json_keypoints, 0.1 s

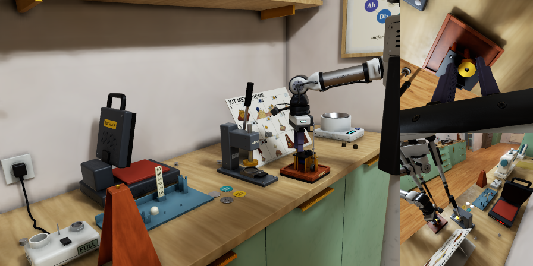R 715 -21 100, 0 0 -100, 96 -30 0, 29. Camera -248 562 446, 95 -22 -24, -24 -97 -7
{"arm": {"points": [714.9, -21.4, 219.9, 691.5, -13.5, 99.9, 738.7, -28.2, 99.9]}}

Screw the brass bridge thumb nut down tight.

{"arm": {"points": [714.0, -21.1, 219.5, 703.7, -20.0, 99.5, 724.1, -21.6, 99.5]}}
